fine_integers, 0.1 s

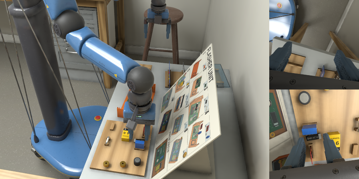R 453 -460 46, -1 0 -100, -100 -8 1, 40. L 443 118 119, 0 0 -100, 99 13 0, 94. Base. Camera 542 -1037 695, -14 77 -62, 98 18 0
45317,-45958,4554,23060,-21259,-89,3981,44306,11786,11909,-20688,-23574,19,9395,0,0,0

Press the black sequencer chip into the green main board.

45332,-45964,3021,23064,-21260,-71,3981,44306,11766,11907,-20685,-23572,12,9395,-3,-6,-2
